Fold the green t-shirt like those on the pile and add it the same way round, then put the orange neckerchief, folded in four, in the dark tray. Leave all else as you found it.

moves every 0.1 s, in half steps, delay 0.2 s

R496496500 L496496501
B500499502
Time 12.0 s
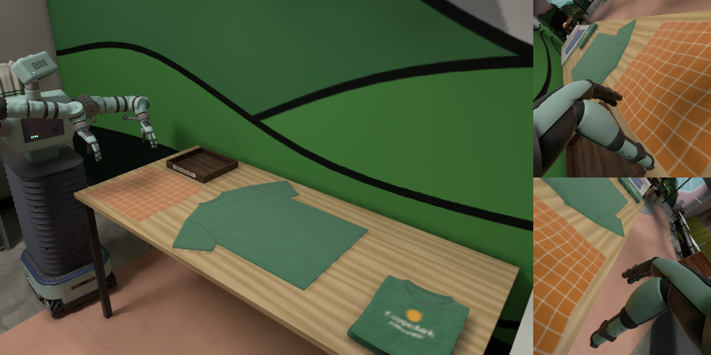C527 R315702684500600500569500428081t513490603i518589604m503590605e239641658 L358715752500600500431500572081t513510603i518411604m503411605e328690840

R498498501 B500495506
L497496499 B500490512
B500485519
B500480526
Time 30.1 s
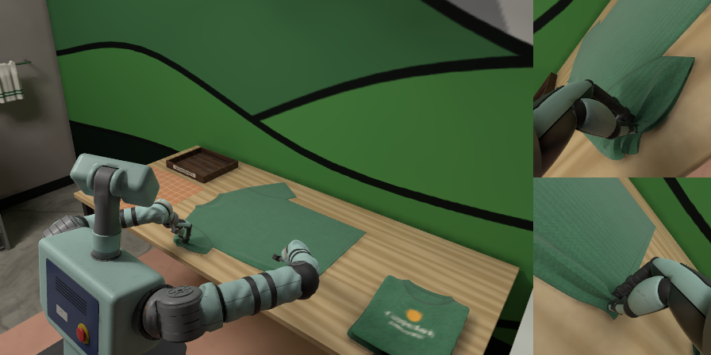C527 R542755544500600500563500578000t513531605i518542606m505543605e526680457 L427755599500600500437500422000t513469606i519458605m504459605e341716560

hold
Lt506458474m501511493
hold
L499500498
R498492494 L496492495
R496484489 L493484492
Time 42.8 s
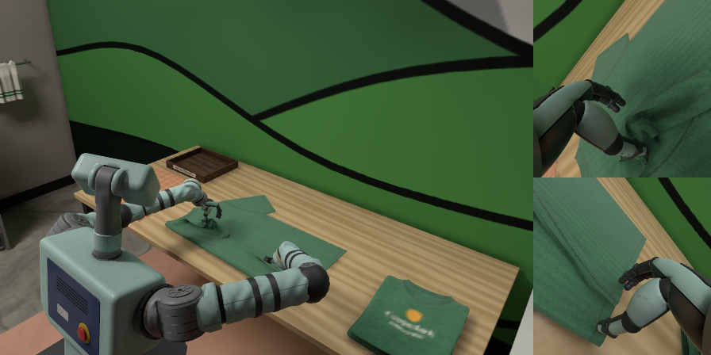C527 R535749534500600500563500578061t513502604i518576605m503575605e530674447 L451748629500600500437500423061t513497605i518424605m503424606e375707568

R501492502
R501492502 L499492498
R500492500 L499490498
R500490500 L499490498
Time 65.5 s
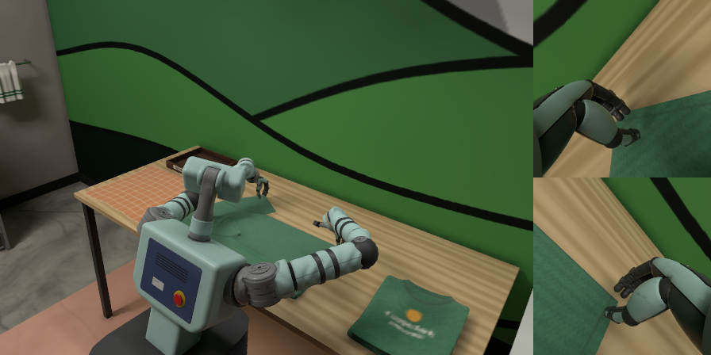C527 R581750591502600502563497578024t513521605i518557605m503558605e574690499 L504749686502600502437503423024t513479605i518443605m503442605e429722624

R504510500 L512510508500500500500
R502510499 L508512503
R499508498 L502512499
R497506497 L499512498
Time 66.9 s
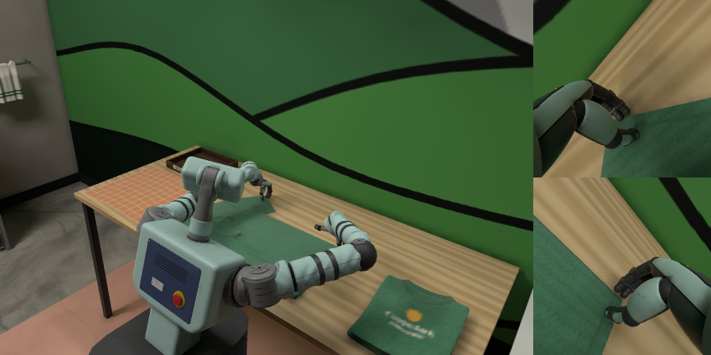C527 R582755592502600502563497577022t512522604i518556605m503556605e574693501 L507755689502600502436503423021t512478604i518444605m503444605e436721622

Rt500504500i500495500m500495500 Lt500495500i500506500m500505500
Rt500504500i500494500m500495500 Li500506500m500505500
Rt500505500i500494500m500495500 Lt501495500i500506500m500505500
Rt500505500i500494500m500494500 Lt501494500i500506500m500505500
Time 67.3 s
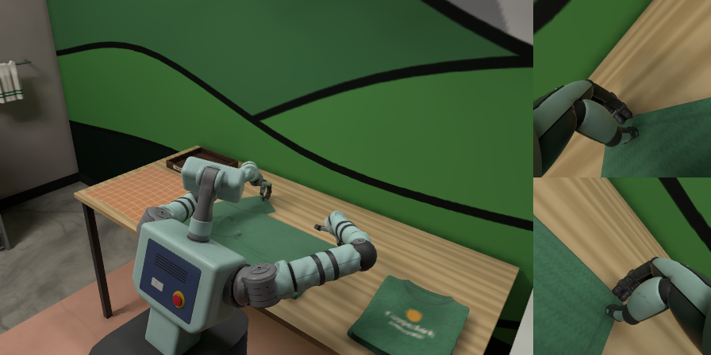C527 R582755592502600502563497577013t512525605i518550606m503550606e574693501 L507755689502600502436503423012t512475605i518451606m503450605e436721622

Rt500506500i500494500m500494500 Lt501494500i500506499m500505500
Rt501506500i500493499m500494500 Lt501493499i500507498m500505500
Rt501507500i500494498m500494500 Lt500493499m500505500
Rt501509497i499493497m500497498 Lt500497499m500505500
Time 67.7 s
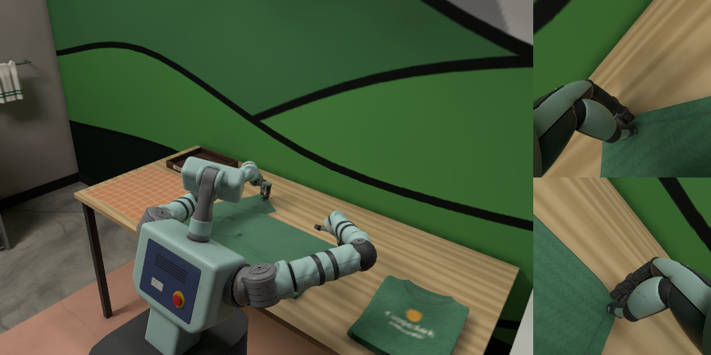C527 R582754592502600502563497577003t512528605i518544606m503544606e574693501 L507755689502600502436503423001t512471605i518458605m503456605e436721622

Rt503525489i497484492m501492495 Lt501490497i499505498m500502499
Rt505537479i496475486m501488492 Lt503475489i498515493m501506496
Rt507540476i495473483m501487492 Lt505463480i497523487m501510493
Rt507539476 Lt506461476i497525484m501511493
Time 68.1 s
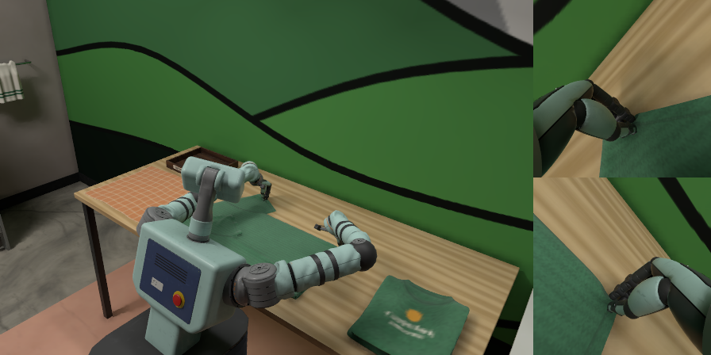C527 R582755592502600502563497577000t512530605i519541605m504540605e574693501 L507755689502600502436503423000t512469605i518459605m503460605e436721622

Lt508465478
hold
Li497521486
Li497519487
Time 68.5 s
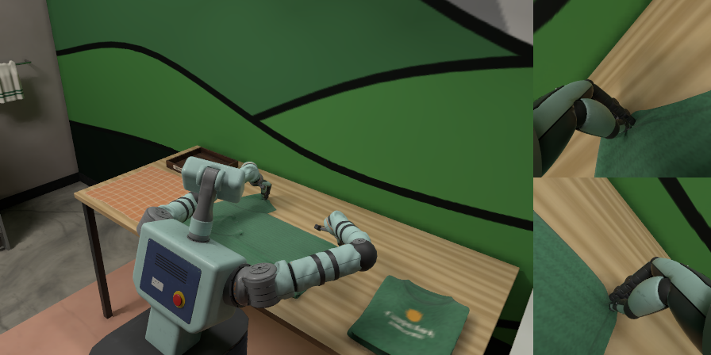C527 R582755592502600502563497577000t511532604i518538604m504540605e574693501 L507755689502600502437503423000t509460602i517463603m504462603e436721622

Lt508472481
L497498499
R499496498m501486492 L497484497
R499488498 L497468497
R499480496 L495458493
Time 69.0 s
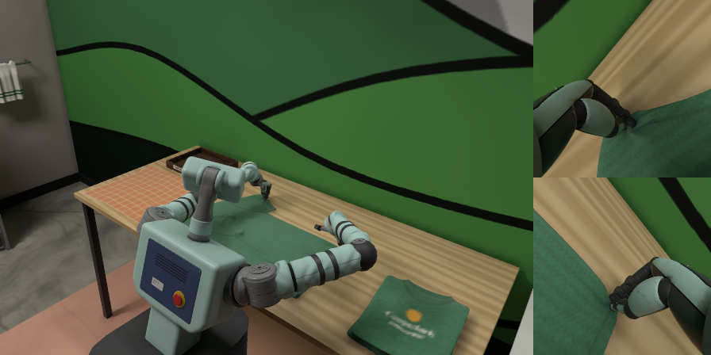C527 R583755592502600502563497578000t510532604i518538604m504540605e574693500 L507755689502600502437503423000t509458601i517465603m503460604e436721622

R498478494t508537477 L494454490
R495476493 L490452487
R495478491i496481487 L487450484
R493478492t510532479i498489491 L484450481
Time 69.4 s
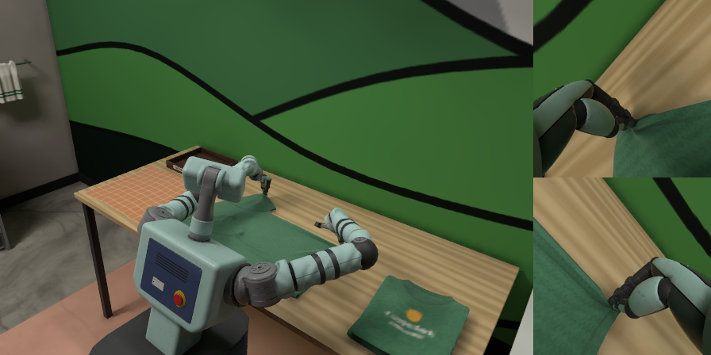C527 R582750592502600502563497577000t508538602i516527599m503542607e574690499 L506745688502600502437503423000t509458601i517465603m503459604e434718623

R493476492m502482489 L482450477
R491476488t509530481 L478450472
R488476485 L475450469
R488476485t509529481i498490493 L471452464
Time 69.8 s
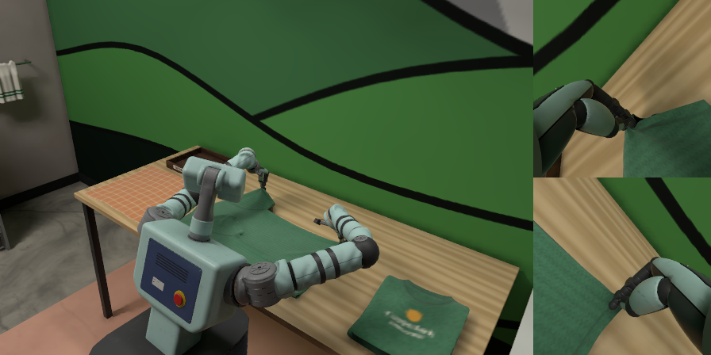C527 R581746590502600502563497577000t509541601i516527598m502544607e574687497 L502734683502600502437503423000t510458601i517465603m503459604e429716625

R487480484 L468456461
R487482484i498489492 L467462459e466490507
R487484484i498488491 L466466457
R485486482 L466468457
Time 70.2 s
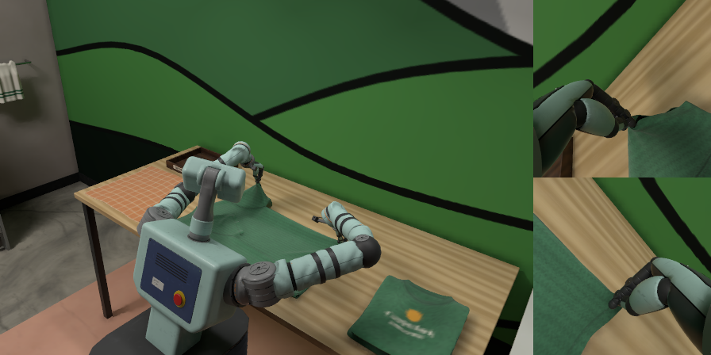C527 R578742587502600502563497578000t508541601i516528599m502544607e574685495 L497726676502600503437503423000t510458601i517465603m503459604e423715626

R485486482 L467474459
R487490484 L468480461
R487492484 L470484462
R490494485 L474488465
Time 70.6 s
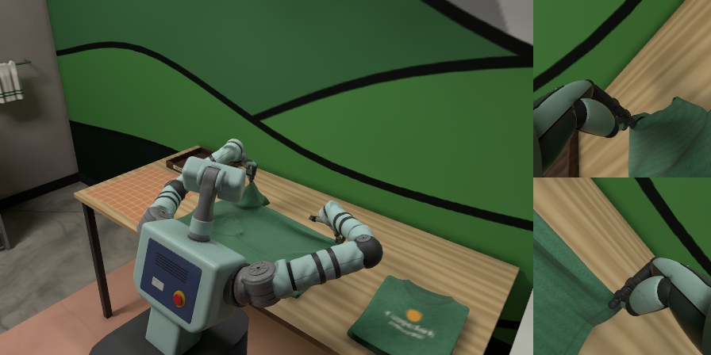C527 R575739583502600502563497577000t508541601i516528599m502544607e574683491 L489719667502600503437504423000t510458601i517465603m503459604e411713627

R491494488 L478490472
R495496491 L487494484
L495496493
hold
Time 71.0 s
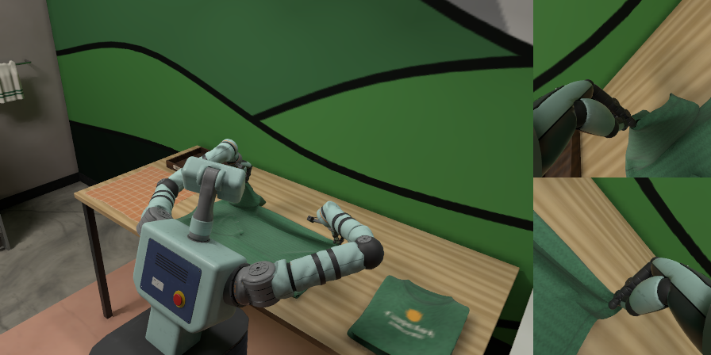C527 R573739581502600502563497577000t508541601i516528599m502544607e574682489 L484718661502600503437503423000t510458601i517465603m503459604e406712627

hold
hold
hold
hold
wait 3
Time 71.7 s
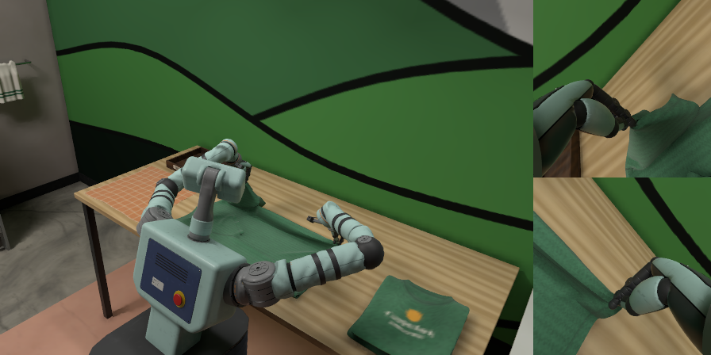C527 R573739581502600502563497577000t508541601i516527599m502544607e574682489 L484718661502600502437503423000t510458601i517465603m503459604e406712627

hold
R496496495 L491496488
R493496492 L483498479
R491496488 L479498474
R490498487 L476498471
R490500487 L474502467
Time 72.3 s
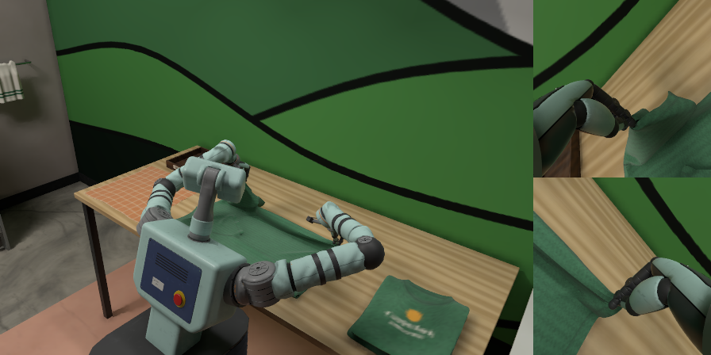C527 R573739580502600502563497577000t508541601i516527599m502544607e574682489 L482718658502600502437503423000t510458601i517465603m503459604e403712627

R488500485 L474504465
R488500485 L474506465
R488500485 L471508464
R487500484 L470508462e471504492
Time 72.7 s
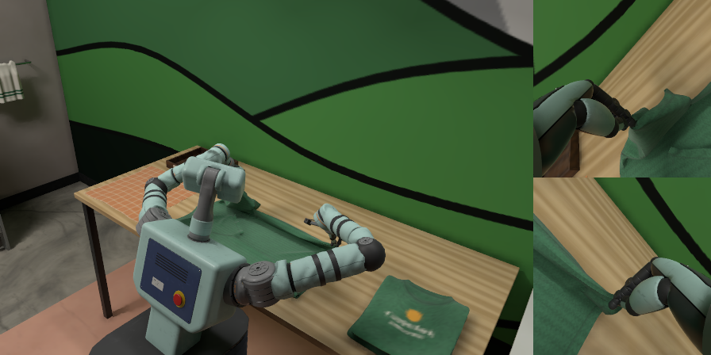C527 R570739577502600502563497577000t508541601i516527599m502544607e574682487 L476719651502600502437503423000t510458601i517465603m503459604e395711626

R487500484 L470510462
R490502485 L470516462
R490506485 L470520462
R487508484 L470524462
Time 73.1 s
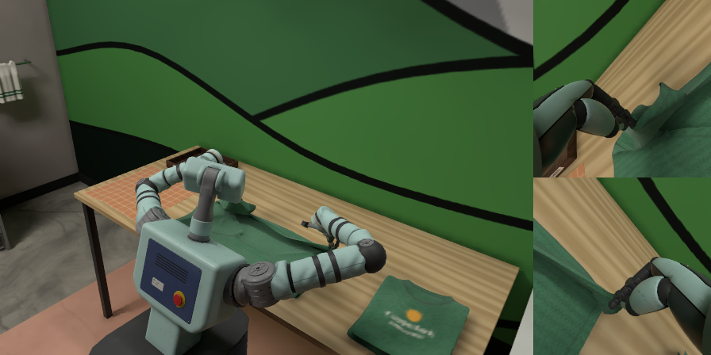C527 R568740574502600502563497578000t508541601i516527599m502544607e574682485 L470722643502600502437503423000t510458601i517465603m503459604e387710623

R487508484 L471526464
R490510485 L472530468
R490512487 L475532469e473514485
R490510487 L476532471
